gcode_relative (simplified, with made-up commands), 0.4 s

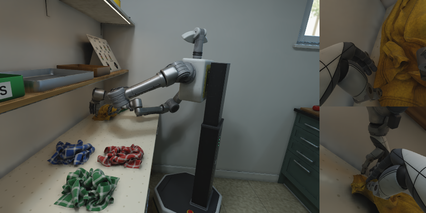R 660 189 854, 54 27 -80, 71 36 60, 0, tips 19 51 132, 24 61 136, 6 62 136, -11 53 131. L 777 235 844, 10 -2 -99, -86 50 -10, 39, tips 14 -23 134, 25 -78 135, 7 -79 135, -11 -79 131. Base. Camera -281 1248 1313, 42 -87 -26, -89 -45 7

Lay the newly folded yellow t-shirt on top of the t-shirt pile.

T1 G91 G1 X-0.5 Y1.0 Z-4.1 A0.4 B-0.6 C-0.3 S0.0
T2 G91 G1 X-0.1 Y-0.1 Z-4.2 A0.2 B1.1 C0.0 S39.7
